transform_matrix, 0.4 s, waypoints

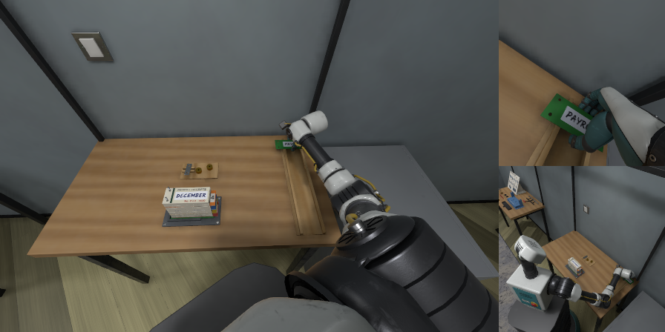R 507 -597 25, 3 5 -100, 85 -53 0, 54, tips 15 11 124, 21 80 126, 4 80 125, -13 80 122, -28 80 109. Base. Head -34 49. Camera 81 -71 659, 52 -36 -78, -56 -83 1
matrix: 0.530 0.847 0.030 0.507 0.846 -0.531 0.054 -0.597 0.062 -0.003 -0.998 0.025; gripper: 0.054; thumb: 0.015 0.011 0.124; index: 0.021 0.080 0.126; middle: 0.004 0.080 0.125; ring: -0.013 0.080 0.122; little: -0.028 0.080 0.109
base: 0.000 0.000 0.000
head: -0.598 0.849

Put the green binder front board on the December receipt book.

matrix: 0.531 0.847 0.030 0.508 0.845 -0.531 0.054 -0.597 0.062 -0.003 -0.998 0.041; gripper: 0.038; thumb: 0.015 0.019 0.124; index: 0.021 0.079 0.126; ring: -0.012 0.079 0.122; little: -0.027 0.077 0.109
head: -0.597 0.849
